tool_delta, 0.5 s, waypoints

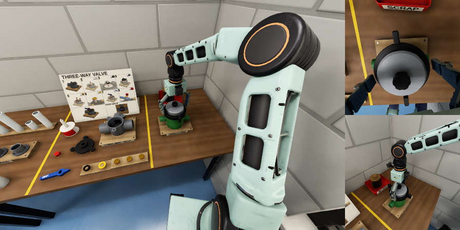R 15 475 513, 0 100 0, 91 0 41, 138. Camera 613, 0 71 70, 100 0 0

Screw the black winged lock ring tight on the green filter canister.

R500500518500500501500
